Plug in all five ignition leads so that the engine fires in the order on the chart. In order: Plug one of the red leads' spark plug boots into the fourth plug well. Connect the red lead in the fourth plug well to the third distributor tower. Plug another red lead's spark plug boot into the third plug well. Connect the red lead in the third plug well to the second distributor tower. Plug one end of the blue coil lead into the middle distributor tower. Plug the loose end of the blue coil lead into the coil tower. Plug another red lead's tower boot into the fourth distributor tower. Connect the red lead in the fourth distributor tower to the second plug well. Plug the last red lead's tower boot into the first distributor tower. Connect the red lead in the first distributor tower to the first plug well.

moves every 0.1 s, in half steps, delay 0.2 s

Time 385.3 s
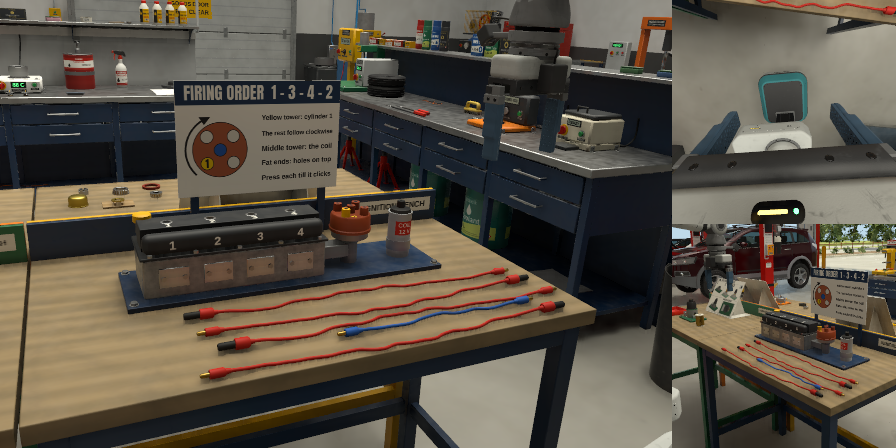C519 R565544458500600501582500558110e609481377

hold
B503500500
B510500500
B519500500
B528500500
B536500500
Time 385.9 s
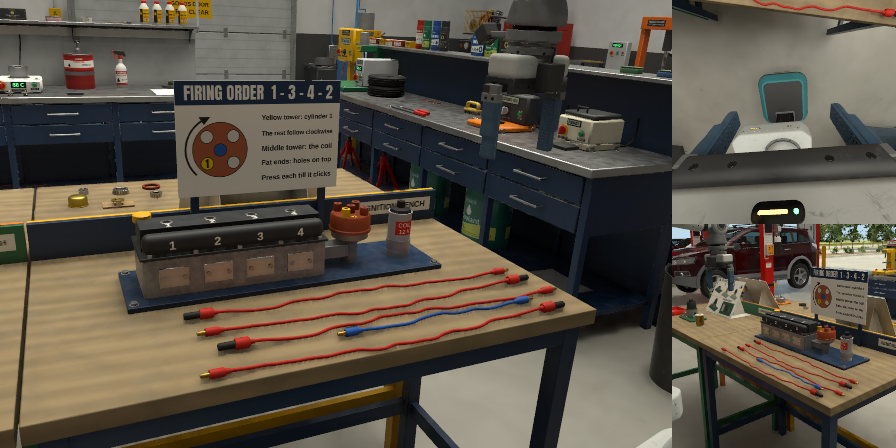C519 R563544460500600501582500558110e608481378

B543500500
B548500500
B551500500
B551500500
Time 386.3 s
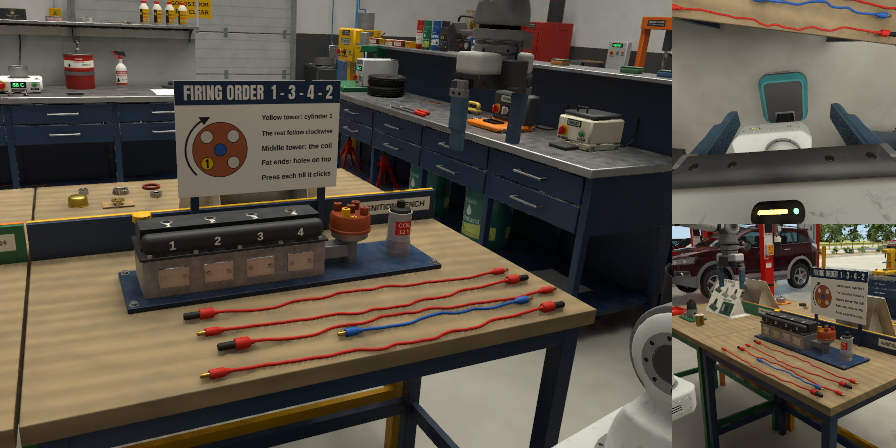C519 R554544473500600501582500558110e600481389

B549500500
B545500500
B540500500
B532500500
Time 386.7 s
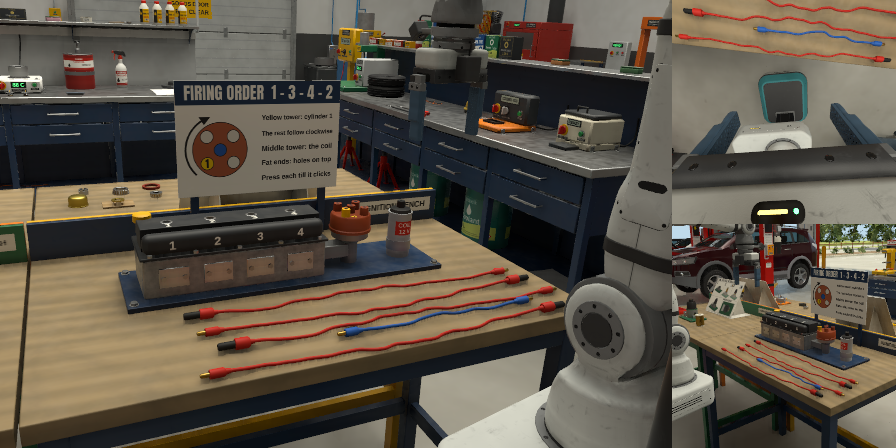C519 R542544489500600501582500558110e589481406

B523500500
B512500500
hold
hold
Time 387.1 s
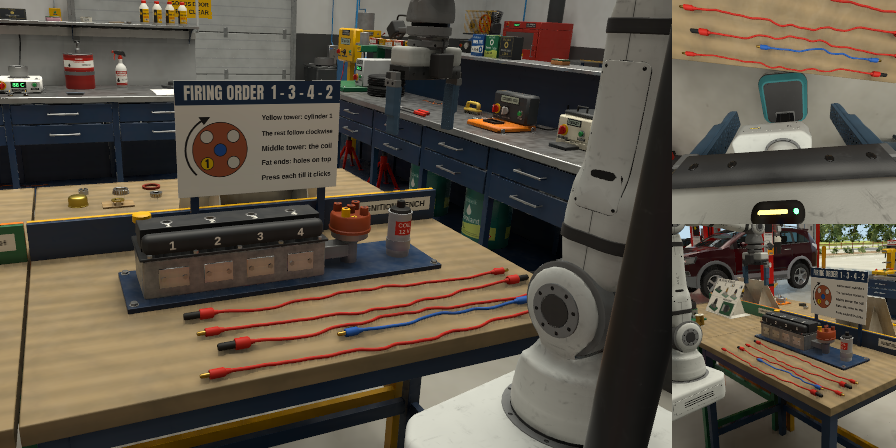C519 R536544499500600501582500558110e581481417

hold
hold
hold
hold
